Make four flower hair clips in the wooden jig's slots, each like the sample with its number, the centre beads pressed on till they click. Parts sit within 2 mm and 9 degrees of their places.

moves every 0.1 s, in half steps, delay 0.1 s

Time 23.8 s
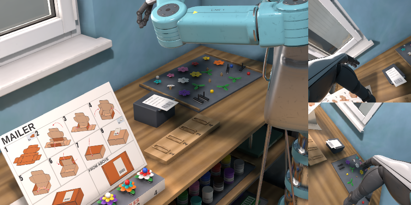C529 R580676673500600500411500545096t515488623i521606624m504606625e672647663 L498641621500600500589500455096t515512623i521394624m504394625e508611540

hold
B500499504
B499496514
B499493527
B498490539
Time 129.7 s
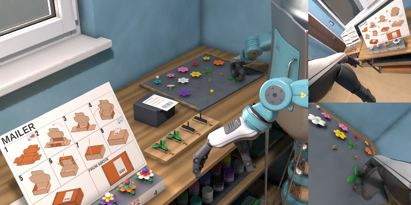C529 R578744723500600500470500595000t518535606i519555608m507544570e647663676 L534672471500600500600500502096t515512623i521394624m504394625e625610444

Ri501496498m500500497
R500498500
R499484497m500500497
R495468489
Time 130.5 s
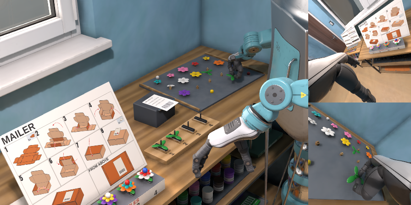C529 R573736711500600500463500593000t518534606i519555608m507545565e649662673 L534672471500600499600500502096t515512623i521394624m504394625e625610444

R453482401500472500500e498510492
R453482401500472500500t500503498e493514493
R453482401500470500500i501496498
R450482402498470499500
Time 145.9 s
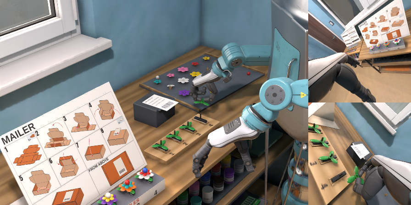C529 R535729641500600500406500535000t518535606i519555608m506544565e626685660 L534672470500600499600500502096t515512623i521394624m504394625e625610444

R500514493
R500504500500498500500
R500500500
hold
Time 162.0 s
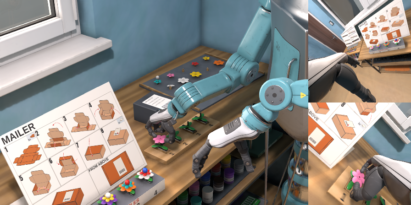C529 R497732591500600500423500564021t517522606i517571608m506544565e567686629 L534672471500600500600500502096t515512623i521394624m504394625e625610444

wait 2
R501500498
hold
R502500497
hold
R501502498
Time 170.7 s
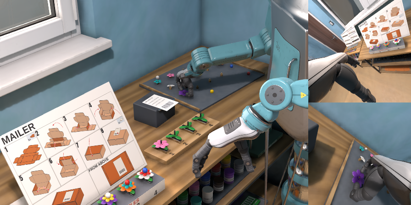C529 R521742691500600500455500589021t517521607i517571608m506544569e604681679 L534672471500600500600500502096t515512623i521394624m504394625e625610444

R500494500i500497499
R500478500
R499460490500498500500
R499442466500496500500
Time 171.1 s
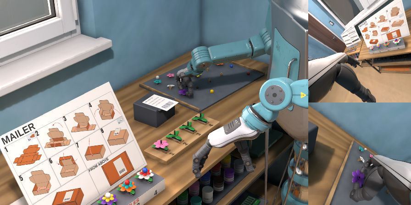C529 R521739690500600500454500589021t517521607i517571608m506544568e605680680 L534672471500600499600500502096t515512623i521394624m504394625e625610444

R501434441500492500500
R501438419498488499500
R500446406498486499500e483510489
R497454402501484498500t500502499i501496499
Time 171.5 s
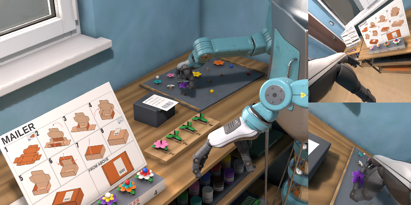C529 R521726677499600500449500586021t517521607i517571608m506544568e604682678 L534672471500600499600500502096t515512623i521394624m504394625e625610444

R497462400501484498500m500500499
R495472396498484499500t500503499m500500498
R491482394498484499500
R488492391500484500500m500500498e460520452
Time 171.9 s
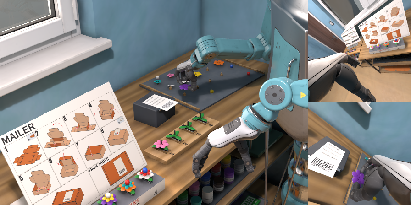C529 R520719655500600500439500579021t517521607i517571608m506544567e597686671 L534672471500600499600500502096t515512623i521394624m504394625e625610444

R485498392500484500500t499501499i500497499m500500499
R482502392498484499500m500500501
R480506393498484499500
R477512394500484500500t500501499
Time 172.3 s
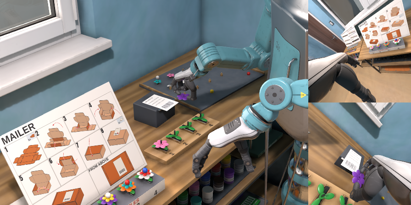C529 R517718633500600500430500572021t516521607i517571608m506544566e588690658 L534672471500600499600500502096t515512623i521394624m504394625e625610444

R477522401500484500500t500502499
R478536414497486501500i500496498e473504451
R482546433497490501500i501496498m500500499
R489544462
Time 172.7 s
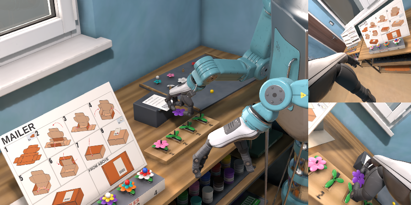C529 R512725612500600500423500564021t516521607i517571608m506544567e583691647 L534672471500600499600500502096t515512623i521394624m504394625e625610444

R498534484t500503499m500500498
R501518496t500502499
Rt500501499i500497499m500501500
Rm500500502
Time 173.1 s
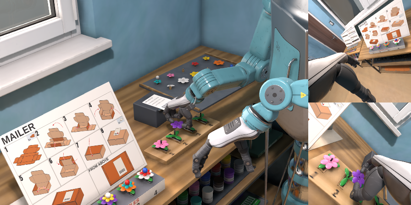C529 R512730609500600500422500563021t517521607i517571608m506544565e583692645 L534672471500600499600500502096t515512623i521394624m504394625e625610444

R501500503
hold
R498500499
R496500492
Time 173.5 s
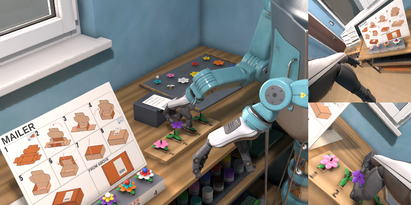C529 R512730610500600500422500563021t517521606i517571608m506544567e583692645 L534672471500600499600500502096t515512623i521394624m504394625e625610444

R493500488
R493500488
R494500491
R494502491
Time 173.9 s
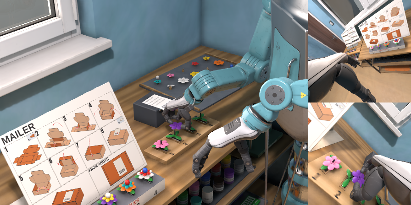C529 R510730608500600500422500563021t517521606i517571608m506544567e582691643 L534672471500600499600500502096t515512623i521394624m504394625e625610444

R494502491
R496502492
R497504493
R496506495
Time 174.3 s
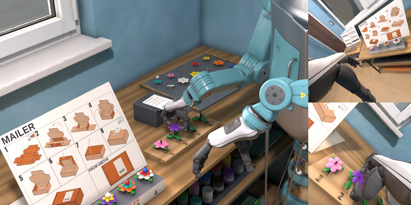C529 R509731606500600500422500563021t517521606i517571608m506544567e581691642 L534672471500600499600500502096t515512623i521394624m504394625e625610444

R496506495
R498508499
R500510500
R500510500
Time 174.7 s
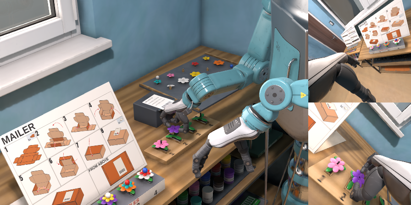C529 R509732605500600500422500563021t517521606i517571608m506544567e581691641 L534672471500600499600500502096t515512623i521394624m504394625e625610444

R500510500
R500510500
R500510500
R500510500
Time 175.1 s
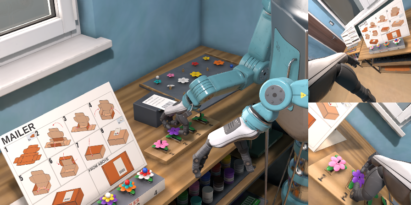C529 R509734605500600500422500563021t517521606i517571608m506544567e581691641 L534672471500600500600500502096t515512623i521394624m504394625e625610444

R500510500
R500510500
R500508500
hold
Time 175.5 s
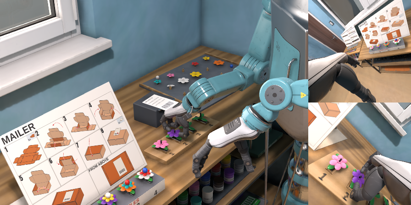C529 R509736605500600500422500563021t517521606i517571608m506544567e581691641 L534672471500600499600500502096t515512623i521394624m504394625e625610444

hold
Rm500500501
Ri500499500
Rt500499500i500501500m500500499
Rm500500499
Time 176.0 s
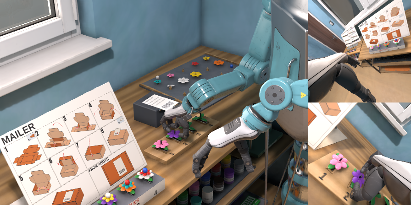C529 R509737605500600500422500563022t517521606i517572608m506544567e581692641 L534672471500600499600500502096t515512623i521394624m504394625e625610444

Rt500498500i500502500
Rt500497500i500503500
Rt499495502i499506500m500500503
Rt499496501m500500505
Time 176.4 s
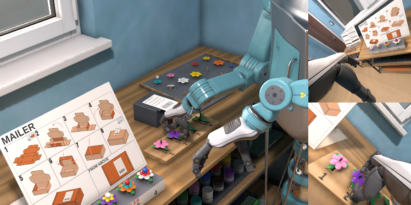C529 R509737605500600500422500563027t516518607i516575608m506544567e581692641 L534672471500600499600500502096t515512623i521394624m504394625e625610444

Rm500500505
Rm500500504
hold
R502486501m500500502
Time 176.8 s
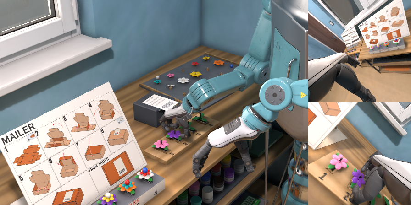C529 R509737605500600500422500563031t516515607i516578608m506544573e581692641 L534672471500600499600500502096t515512623i521394624m504394625e625610444

R502468501
R507446519500502500500e496498517
R514432540500504500500e500498533
R524436569500508500500
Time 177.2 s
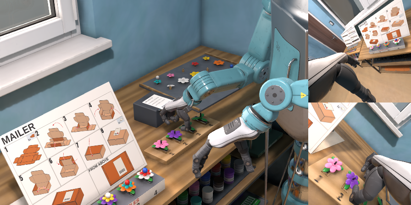C529 R510726609500600499423500564031t516515607i516578608m506544574e581691644 L534672470500600500600500502096t515512623i521394624m504394625e625610444

R533452591501510498500
R537468604501514498500
R538480606501516498500
R536490608503516499500e550484574
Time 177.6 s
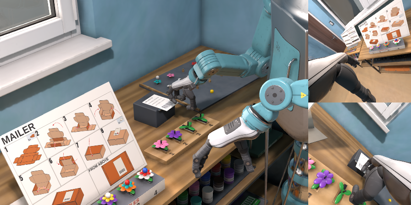C529 R519718632500600499431500572031t516515607i516578608m506544574e589690658 L534672471500600500600500502096t515512623i521394624m504394625e625610444

R538496609502514501500e553478576
R538500609500514500500e558474572
R539504607501516498500e561470564
R538506606501516498500e562466558
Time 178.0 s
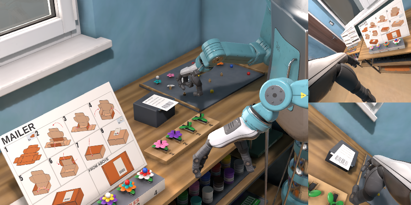C529 R527718655500600500439500579031t516515607i516578608m506544574e601685673 L534672471500600500600500502096t515512623i521394624m504394625e625610444

R538510609500516500500e565462555
R538512609502516501500e565460547
R539514607502516501500e562458541
R539514607501514498500
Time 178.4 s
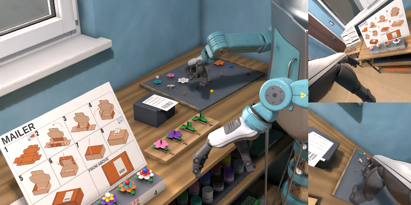C529 R535721678500600500448500585031t516515607i516578608m506544574e615677683 L534672471500600500600500502096t515512623i521394624m504394625e625610444

R539514607501514498500
R538512609502516501500
R536512608502516501500
R538514606502516501500e533468515
